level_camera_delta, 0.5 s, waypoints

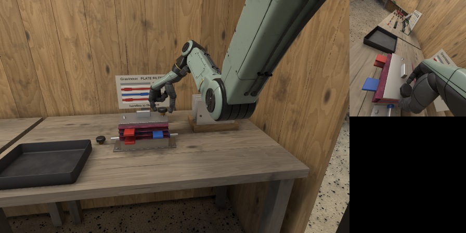R -54 275 781, 0 100 -1, -96 0 28, 32, tips 20 21 149, 20 90 150, 8 53 87, -13 50 77. Base. Camera 1261, 0 37 93, 100 0 0

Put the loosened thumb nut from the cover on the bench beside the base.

R500500500500573500496t500504500i500497500m500500502r500499502 B500500500
